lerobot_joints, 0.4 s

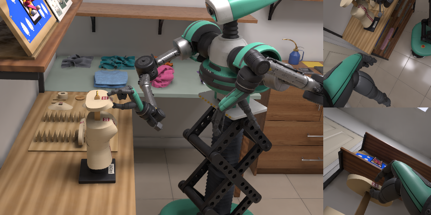R joints 72 8 -100 81 -61 -93 102, 588 66 319, 99 -12 3, -3 8 100, 13, tips 16 27 125, 15 65 126, 7 45 64, -10 42 56, -22 42 51. L joints 69 97 -42 98 108 -101 -43, 338 494 362, -23 27 -93, -60 72 36, 96, tips 15 12 123, 21 -106 124, 4 -106 125, -13 -107 122, -28 -104 102. Torso joints 286. Base. Camera 1071 1352 910, -44 -80 -41, -89 45 6
{"right_j1.pos": 71.8, "right_j2.pos": 8.4, "right_j3.pos": -99.7, "right_j4.pos": 81.1, "right_j5.pos": -60.8, "right_j6.pos": -92.9, "right_j7.pos": 102.3, "right_grip.pos": 14, "right_thumb_x.pos": 15.6, "right_thumb_y.pos": 26.9, "right_thumb_z.pos": 124.6, "right_index_x.pos": 14.9, "right_index_y.pos": 65.1, "right_index_z.pos": 125.9, "right_middle_x.pos": 6.9, "right_middle_y.pos": 44.8, "right_middle_z.pos": 63.8, "right_ring_x.pos": -9.9, "right_ring_y.pos": 42.1, "right_ring_z.pos": 56.3, "right_little_x.pos": -22.3, "right_little_y.pos": 41.6, "right_little_z.pos": 51.4, "left_j1.pos": 69.4, "left_j2.pos": 96.9, "left_j3.pos": -41.7, "left_j4.pos": 97.5, "left_j5.pos": 108.5, "left_j6.pos": -101.3, "left_j7.pos": -43.5, "left_grip.pos": 100, "left_thumb_x.pos": 15.1, "left_thumb_y.pos": 12.0, "left_thumb_z.pos": 123.1, "left_index_x.pos": 21.1, "left_index_y.pos": -105.7, "left_index_z.pos": 124.2, "left_middle_x.pos": 4.0, "left_middle_y.pos": -106.2, "left_middle_z.pos": 125.3, "left_ring_x.pos": -12.5, "left_ring_y.pos": -106.9, "left_ring_z.pos": 121.6, "left_little_x.pos": -28.1, "left_little_y.pos": -104.4, "left_little_z.pos": 102.2, "t1.pos": 286.0, "forward.pos": 0.0, "left.pos": 0.0, "turn_left.pos": 0.0}

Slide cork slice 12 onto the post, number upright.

{"right_j1.pos": 71.8, "right_j2.pos": 8.4, "right_j3.pos": -99.7, "right_j4.pos": 81.1, "right_j5.pos": -60.8, "right_j6.pos": -92.9, "right_j7.pos": 102.3, "right_grip.pos": 20, "right_thumb_x.pos": 15.6, "right_thumb_y.pos": 22.4, "right_thumb_z.pos": 124.6, "right_index_x.pos": 14.9, "right_index_y.pos": 68.9, "right_index_z.pos": 125.9, "right_middle_x.pos": 6.5, "right_middle_y.pos": 43.6, "right_middle_z.pos": 73.1, "right_ring_x.pos": -9.9, "right_ring_y.pos": 40.7, "right_ring_z.pos": 61.3, "right_little_x.pos": -21.4, "right_little_y.pos": 39.6, "right_little_z.pos": 57.9, "left_j1.pos": 69.4, "left_j2.pos": 96.9, "left_j3.pos": -41.7, "left_j4.pos": 97.5, "left_j5.pos": 108.5, "left_j6.pos": -101.3, "left_j7.pos": -43.5, "left_grip.pos": 100, "left_thumb_x.pos": 15.1, "left_thumb_y.pos": 12.0, "left_thumb_z.pos": 123.1, "left_index_x.pos": 21.1, "left_index_y.pos": -105.7, "left_index_z.pos": 124.2, "left_middle_x.pos": 4.0, "left_middle_y.pos": -106.2, "left_middle_z.pos": 125.3, "left_ring_x.pos": -12.5, "left_ring_y.pos": -106.9, "left_ring_z.pos": 121.6, "left_little_x.pos": -28.1, "left_little_y.pos": -104.4, "left_little_z.pos": 102.2, "t1.pos": 286.0, "forward.pos": 0.0, "left.pos": -0.1, "turn_left.pos": 0.0}
